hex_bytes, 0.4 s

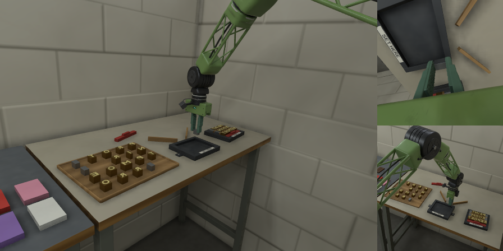R 59 339 979, 0 100 0, -74 0 67, 24. Base. Camera 395, 2 30 95, 100 -8 0

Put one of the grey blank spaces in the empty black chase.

8127DB8D5800800800DEE800800800
